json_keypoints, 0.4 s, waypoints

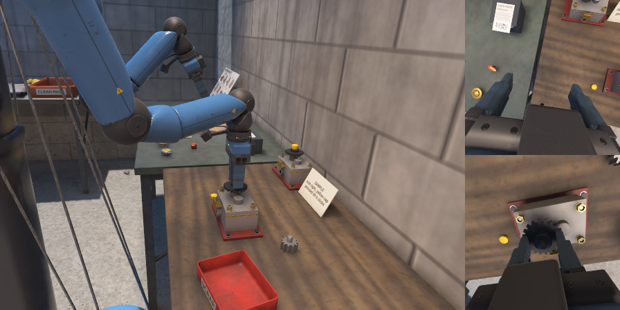R 465 21 123, 0 0 -100, 0 -100 0, 44. L 412 350 318, 43 16 -89, 4 -99 -16, 94. Base. Camera 257 -781 517, 22 91 -36, 97 -22 4
{"right": {"points": [465.7, 21.1, 242.9, 465.2, 53.2, 122.9, 465.5, -10.8, 122.9]}, "left": {"points": [361.1, 331.0, 424.6, 414.3, 293.9, 308.8, 410.0, 406.4, 326.8]}, "base": [0.0, 0.0, 0.000]}

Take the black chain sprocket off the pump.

{"right": {"points": [465.6, 21.3, 238.6, 465.4, 53.3, 118.6, 465.6, -10.7, 118.6]}, "left": {"points": [361.0, 331.1, 424.6, 414.2, 294.0, 308.7, 409.9, 406.5, 326.8]}, "base": [0.0, -0.1, 0.000]}
